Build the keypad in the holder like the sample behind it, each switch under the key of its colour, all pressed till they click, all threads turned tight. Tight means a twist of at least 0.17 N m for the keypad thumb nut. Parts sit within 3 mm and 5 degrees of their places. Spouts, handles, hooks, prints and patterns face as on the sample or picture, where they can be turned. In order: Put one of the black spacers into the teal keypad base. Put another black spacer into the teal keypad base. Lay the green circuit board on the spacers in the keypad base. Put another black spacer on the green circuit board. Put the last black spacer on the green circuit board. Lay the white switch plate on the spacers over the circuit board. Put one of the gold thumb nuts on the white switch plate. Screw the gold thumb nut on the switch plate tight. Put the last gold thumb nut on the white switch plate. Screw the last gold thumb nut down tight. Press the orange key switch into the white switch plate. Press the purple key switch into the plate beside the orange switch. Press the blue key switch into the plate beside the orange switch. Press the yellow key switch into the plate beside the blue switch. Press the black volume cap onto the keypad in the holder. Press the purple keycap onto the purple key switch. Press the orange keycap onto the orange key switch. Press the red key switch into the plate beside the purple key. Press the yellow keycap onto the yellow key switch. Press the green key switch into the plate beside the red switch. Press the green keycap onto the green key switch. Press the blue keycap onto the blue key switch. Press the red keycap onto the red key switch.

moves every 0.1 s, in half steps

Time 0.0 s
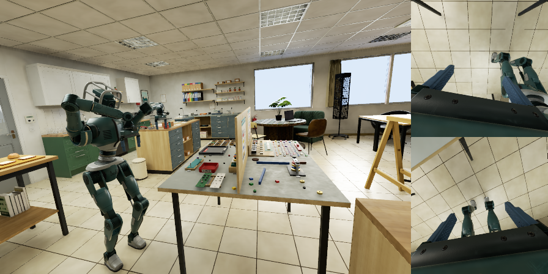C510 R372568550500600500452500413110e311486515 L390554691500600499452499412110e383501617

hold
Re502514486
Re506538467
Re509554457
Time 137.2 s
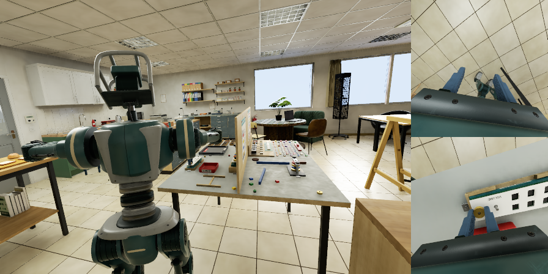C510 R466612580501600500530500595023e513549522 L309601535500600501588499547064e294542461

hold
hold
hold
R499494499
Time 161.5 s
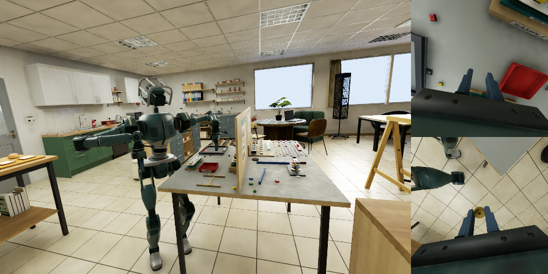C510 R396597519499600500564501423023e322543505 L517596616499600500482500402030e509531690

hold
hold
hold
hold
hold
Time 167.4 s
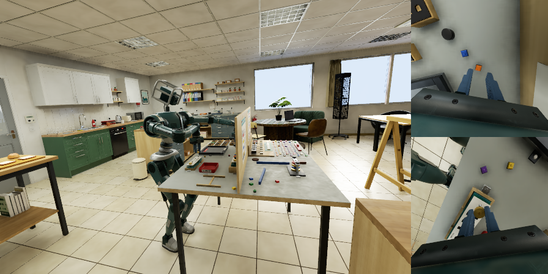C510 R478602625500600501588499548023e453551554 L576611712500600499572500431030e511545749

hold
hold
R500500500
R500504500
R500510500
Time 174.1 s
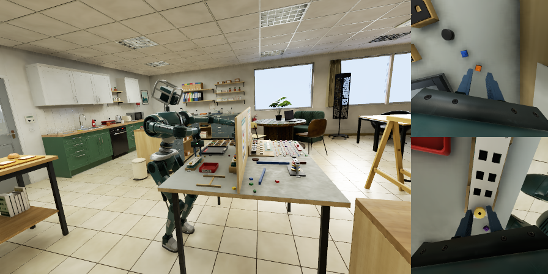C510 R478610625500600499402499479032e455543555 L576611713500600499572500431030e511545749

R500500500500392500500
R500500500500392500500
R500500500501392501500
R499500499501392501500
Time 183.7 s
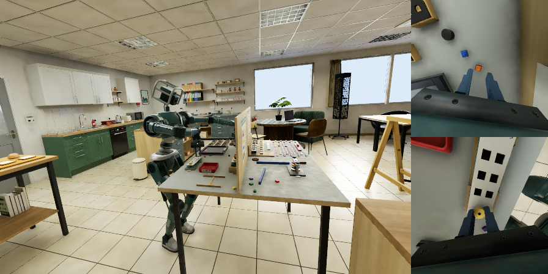C510 R478610625500600501401500487023e454544554 L576611712500600499572500431030e511545749

R500500500500540500500
R500500500500564500500
R500500500500590500500e499508499
R500500500500606500500
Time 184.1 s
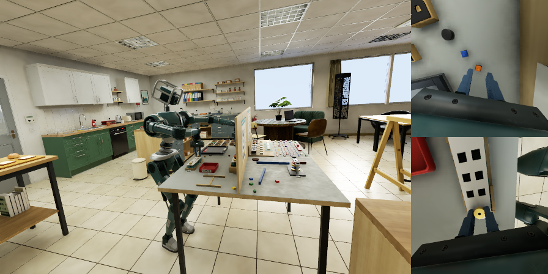C510 R478610625500600501405500531023e454546554 L576611712500600499572500431030e511545749

R500500500500608500500
R500500500500610500500
R500498500500608500500
R500498500500608500500
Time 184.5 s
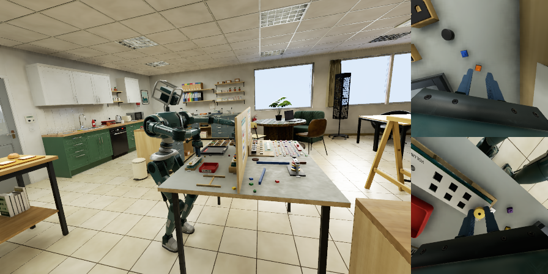C510 R478610625500600500455500589023e453549554 L576611712500600499572499431030e511546749

R500500500500608500500
R501500501500610500500
R500500500500608500500e497512500
R500498500500608500500
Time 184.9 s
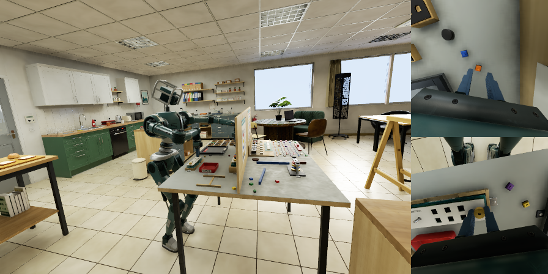C510 R478611625500600500521500598023e453553554 L576611712500600499572499431030e511545749

R500498500500610500500
R500498500500608500500
R500500500500608500500
R500500500500610500500
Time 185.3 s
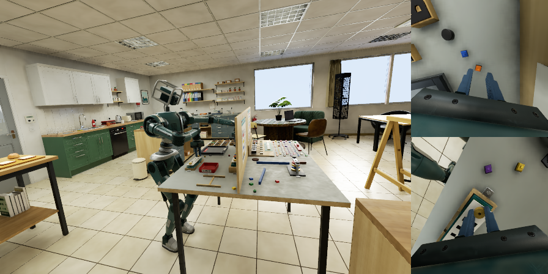C510 R478610625500600500583500555023e451557554 L576611713500600499572500431030e511545749

R500500500500602500500
R500498500500564500500
R500498500500526500500
hold
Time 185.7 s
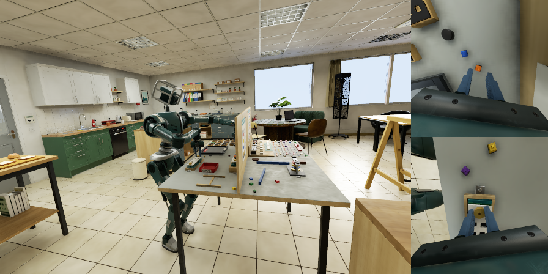C510 R478610625499600500600501500023e451560555 L576611712500600499572500431030e511545749

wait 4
R500498500
hold
hold
R500498500500494500510
R500498500500482500509
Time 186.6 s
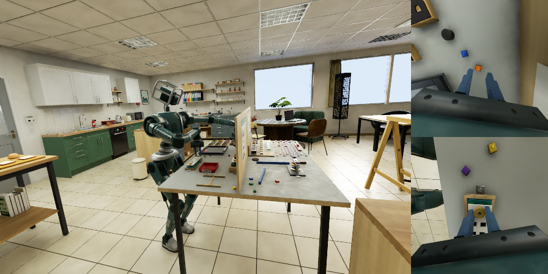C510 R478610625499600501600500503029e451560555 L576611712500600499572500431030e511545749

R500498500500448500500
R500500500500414500500
R500500500500396500500
R500500500499392499500e508472500
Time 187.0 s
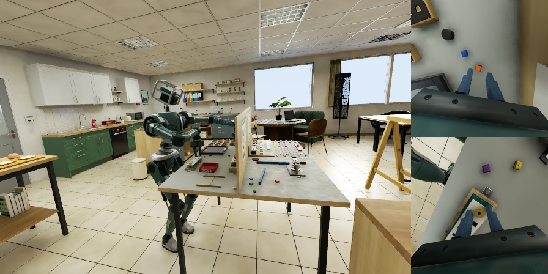C510 R478610625499600501581500559032e451557554 L576611712500600499572500431030e511545749

R500500500500394500500
R500500500500392500500
R500500500500390500500
R500500500500390500500
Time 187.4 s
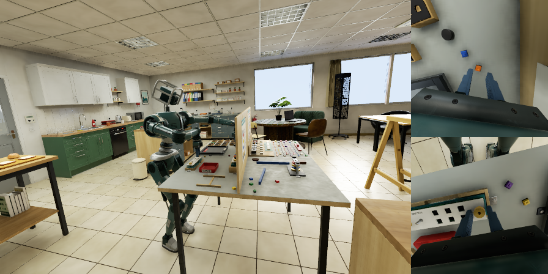C510 R478610625500600500516500599032e453552554 L576611712500600499572500431030e511545749

R500500500500392500500
R500500500500392500500
R500500500500392500500
R500500500500392500500
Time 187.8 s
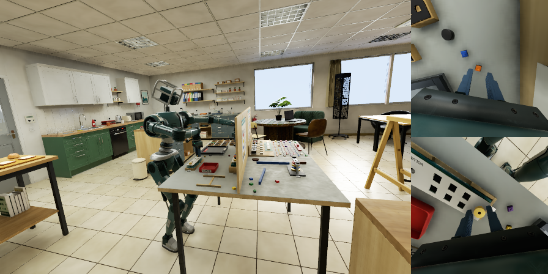C510 R478610625500600500441500581032e453549554 L576611712500600499572500431030e511545749

R500500500500392500500
R500500500500394500500e504478501
R500500500500392500500
R500500500500392500500
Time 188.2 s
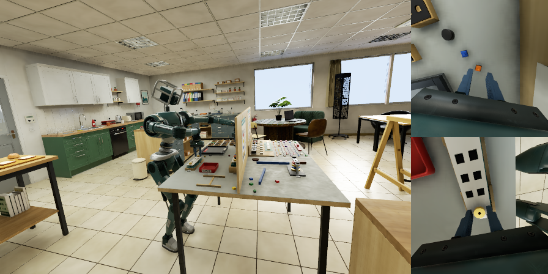C510 R478610625500600500401500517032e454545554 L576611713500600499572499431030e511545749

R500500500500390500500
R500500500499392501500
R500500500499392501500
R500500500500392500500
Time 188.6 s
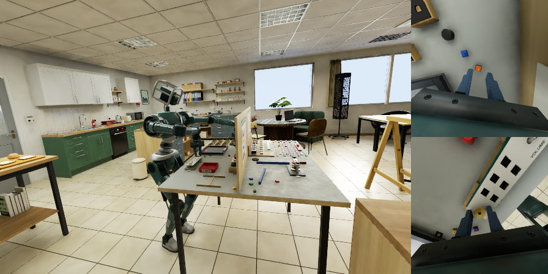C510 R478610625500600500413500451032e455542555 L576611713500600499572500431030e511545749

R500500500501392501500
R500500500501390501500
R500500500500392500500
R500500500500392500500
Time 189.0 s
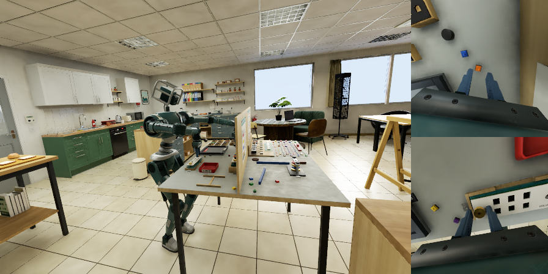C510 R478610625500600500481500402032e455540555 L576611712500600499572500431030e511545749

R500500500500392500500
R500500500500392500500e503484503
R500500500500392500500
R500500500500398500500
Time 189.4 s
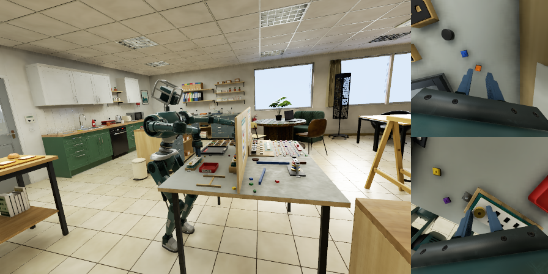C510 R478610625500600501556501417032e455537555 L576611713500600499572499431030e511545749

R500500500500436500500
R500500500500474500500
hold
hold
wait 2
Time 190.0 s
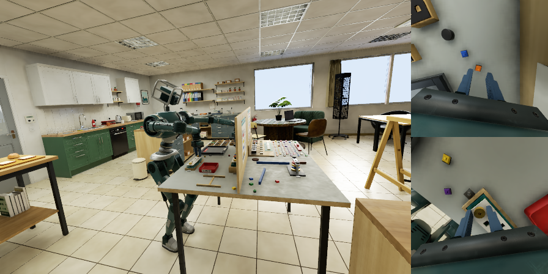C510 R478610625500600501571501429032e456537555 L576611712500600499572500431030e511545749

R500500500500506500484
R500500500500518500500
R500500500500552500500
R500500500500586500500
